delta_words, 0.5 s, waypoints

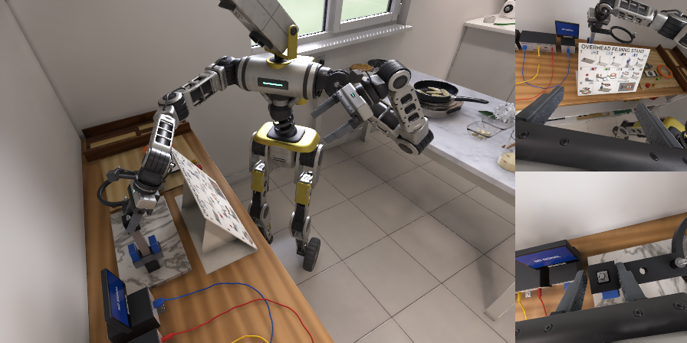R -398 601 526, -53 80 -28, -47 0 89, 46. L 155 403 674, -80 59 -6, -14 -8 99, 110. Base. Camera 849, -3 64 77, 100 5 0

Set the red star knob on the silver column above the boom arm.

R right 14 up 57 away 8 tipaway 0 L right 0 B500500500
